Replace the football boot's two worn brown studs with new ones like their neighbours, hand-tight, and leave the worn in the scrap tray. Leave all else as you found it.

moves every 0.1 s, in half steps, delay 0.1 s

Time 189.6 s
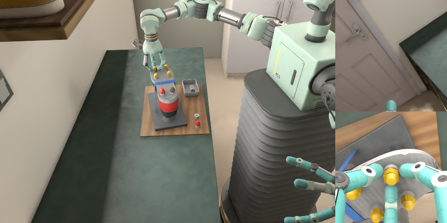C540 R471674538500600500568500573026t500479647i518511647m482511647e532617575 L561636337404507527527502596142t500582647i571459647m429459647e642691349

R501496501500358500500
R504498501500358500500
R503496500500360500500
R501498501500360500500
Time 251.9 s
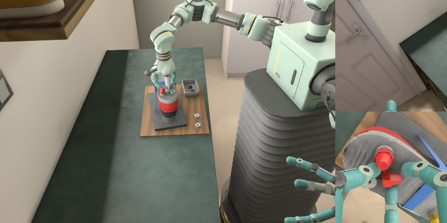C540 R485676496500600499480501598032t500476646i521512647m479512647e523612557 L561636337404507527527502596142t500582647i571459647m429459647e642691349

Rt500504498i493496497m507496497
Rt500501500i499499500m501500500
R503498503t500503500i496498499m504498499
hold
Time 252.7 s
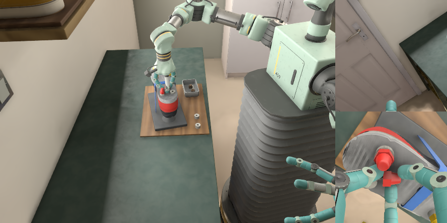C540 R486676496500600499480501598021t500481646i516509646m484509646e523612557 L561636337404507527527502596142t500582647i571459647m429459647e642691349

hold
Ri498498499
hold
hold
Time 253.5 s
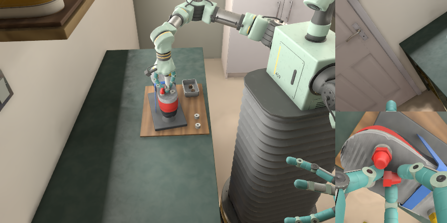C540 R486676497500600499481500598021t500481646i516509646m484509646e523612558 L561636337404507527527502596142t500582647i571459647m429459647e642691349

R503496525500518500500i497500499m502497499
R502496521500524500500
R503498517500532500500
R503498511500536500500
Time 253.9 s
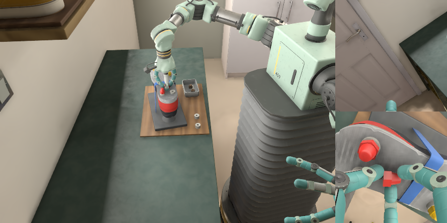C540 R486675501500600500492500600021t500481646i515509645m483509646e524612561 L561636337404507527527502596142t500582647i571459647m429459647e642691349

R503498508500538500500
R501498507500538500500t500502499m504498498
R501498507500540500500
R501498507500540500500t500503499
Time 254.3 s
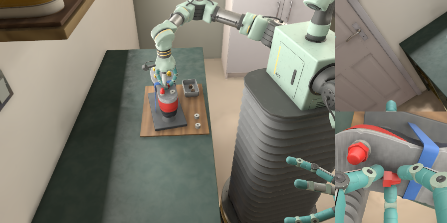C540 R486676502500600500513500599021t500481646i515509645m483509646e524613562 L561636337404507527527502596142t500582647i571459647m429459647e642691349

R503498506500540500500
R503498506500538500500
R503500506500538500500
R501500504500536500500
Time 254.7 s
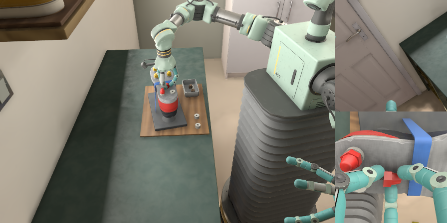C540 R486676503500600500535500594021t500481646i515509645m484509646e524613562 L561636337404507527527502596142t500582647i571459647m429459647e642691349

R501498504500526500500
Ri497499499
Rm504497498
hold
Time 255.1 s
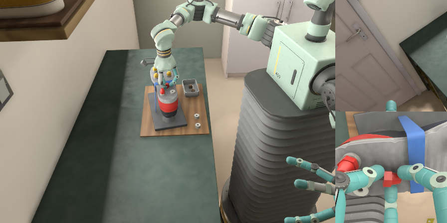C540 R486676503500600500547500588020t500481646i515509645m484509646e524614562 L561636337404507527527502596142t500582647i571459647m429459647e642691349

hold
Rt500501499i499499499m502499499
Rt500501500i501500500m500501500
Rt500498500i502501500m499501500
Rt500497500i503502500m498501500
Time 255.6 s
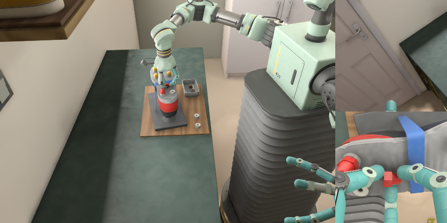C540 R486676503500600500548500588021t500481646i515509645m483510646e524614562 L561636337404507527527502596142t500582647i571459647m429459647e642691349

Rt500497500m498501500
hold
Rt500498501i502501501m498501501
Ri502501501
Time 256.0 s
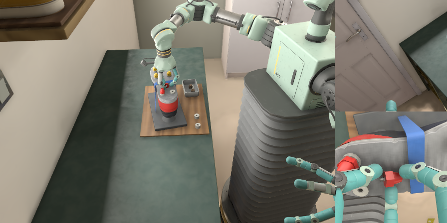C540 R486676503500600500548500588028t500478646i518511646m481511646e524614562 L561636337404507527527502596142t500582647i571459647m429459647e642691349

R503492503i502501501
R503478503t500499500i502501501m499501500
R503464503496498501500t500499500m499501500
R503452503490496502500
R503454506482492502500
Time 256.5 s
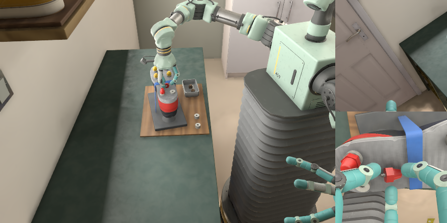C540 R486672503500600499547501588031t500476646i520512647m480512646e525613563 L561636337404507527527502596142t500582647i571459647m429459647e642691349

R503464508473488502500
R502476510463484503500
R502486510459482505500
R502490510455482506500
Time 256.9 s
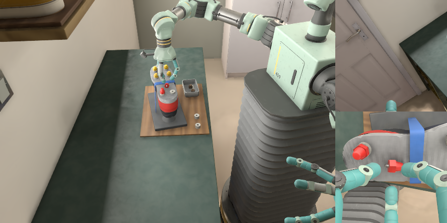C540 R486667503499599484541515590032t500476647i520512647m479512647e528613568 L561636337404507527527502596142t500582647i571459647m429459647e642691349

R503492511456482508500
R504492510455482509500
R503492508456484510500
R503494508456484510500
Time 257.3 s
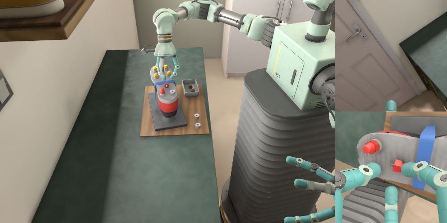C540 R486666504498592460531539587032t500476647i520512647m479512647e533620579 L561636337404507527527502596142t500582647i571459647m429459647e642691349

R502496510456484510500
R502496510455484512500
R502496510455486515500
R503498508455486515500
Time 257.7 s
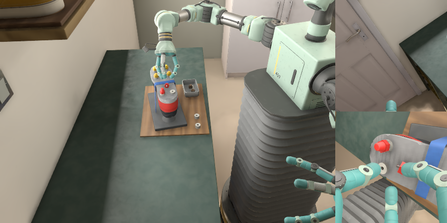C540 R486665504497581442521558579032t500476647i520512647m479512647e539628586 L561636337404507527527502596142t500582647i571459647m429459647e642691349

R503500508456486516500
R501500507458488515500
R501502507462490516500
R500506506468494513500
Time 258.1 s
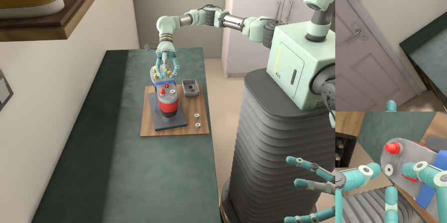C540 R486665505497564423510577564032t500476647i520512647m479512647e545635592 L561636337404507527527502596142t500582647i571459647m429459647e642691349

R501512504476496510500
R503512503483498506500
R501508501492498503500
hold
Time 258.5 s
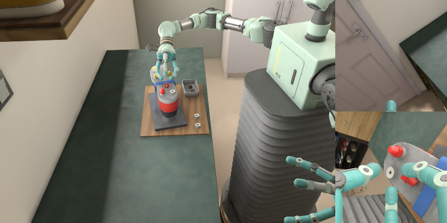C540 R486666505495551414503586551032t500476647i520512647m479512647e548640594 L561636337404507527527502596142t500582647i571459647m429459647e642691349

hold
R503498500
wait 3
R503498500
R504498499
hold
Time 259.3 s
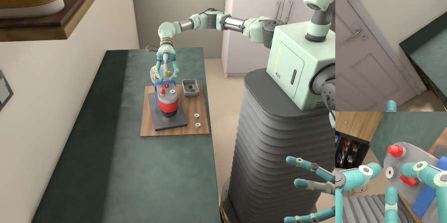C540 R486667505496550414503587550032t500476647i520512647m479512647e548641594 L561636337404507527527502596142t500582647i571459647m429459647e642691349

hold
hold
R503508491
R503518486500502500500
R503528483
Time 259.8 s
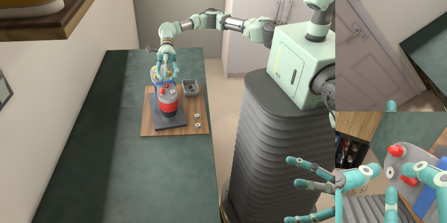C540 R486667505495550414503587550032t500476647i520512647m479512647e548641594 L561636337404507527527502596142t500582647i571459647m429459647e642691349

R503530489
R503522494
R503512500
hold
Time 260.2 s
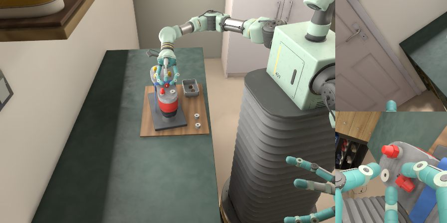C540 R486672503495550414503587550032t500476647i520512647m479512647e548643593 L561636337404507527527502596142t500582647i571459647m429459647e642691349

hold
hold
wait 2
R500498500t500504500i496498500m503498500
Rt500505500i496497500m504497500
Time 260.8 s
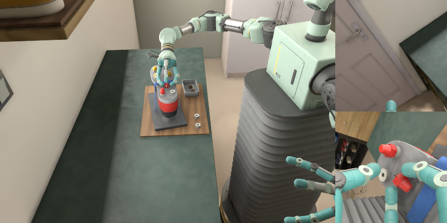C540 R486672503495550414503587550032t500476647i520512647m479512647e548644593 L561636337404507527527502596142t500582647i571459647m429459647e642691349

Rt500505500i495497500
Rt500502500i499499500m502499500
Rt500503499i496498498m504498498
R501496501t500502500i498499500m502499500
